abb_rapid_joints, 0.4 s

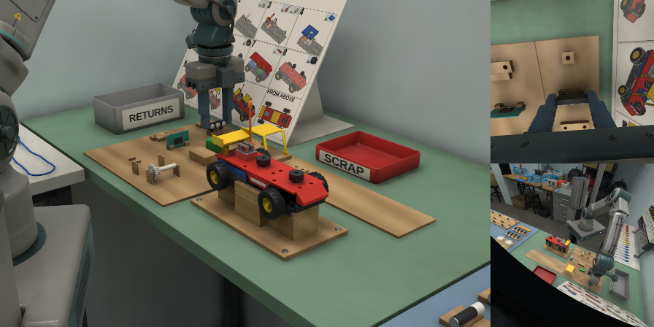R joints 19 47 -26 85 24 54 96, 531 -343 30, 0 1 -100, 52 -86 -1, 43. Torso joints 432. Base. Camera -752 -260 476, 92 -10 -39, -11 -99 -1
MoveAbsJ [19.4,46.7,-26.0,85.5,23.5,53.8,96.3], vmax, fine, tool0;
g_MoveTo 42.7;
Set_torso [432.5];
Set_base [0.0,0.0,0.0];

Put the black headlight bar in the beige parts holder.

MoveAbsJ [19.3,46.7,-26.1,85.7,23.5,53.5,96.3], vmax, fine, tool0;
g_MoveTo 32.7;
